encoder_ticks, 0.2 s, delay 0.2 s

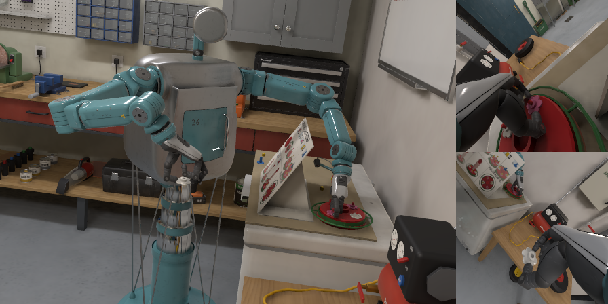R joints 59 71 -41 98 100 -74 -33, 471 -356 226, 0 0 -100, 59 81 0, 19, tips 17 22 106, 17 69 108, 7 43 68. L joints 91 45 -117 79 110 -24 -26, 559 233 37, 0 0 -100, -68 73 0, 22, tips 17 -21 106, 17 -71 108, 6 -44 67. Torso joints 353. Base. Camera 1366 -1091 682, -68 67 -29, 67 73 10
2722,2857,1580,3167,3190,1205,1677,19,17,22,106,17,69,108,7,43,68,3080,2557,720,2952,3303,1770,1748,22,17,-21,106,17,-71,108,6,-44,67,353,0,0,2048

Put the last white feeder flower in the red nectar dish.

2722,2857,1580,3167,3189,1205,1677,17,16,23,105,18,67,107,7,44,68,3077,2556,720,2950,3303,1770,1746,22,17,-20,107,17,-72,107,6,-44,67,353,0,0,2048
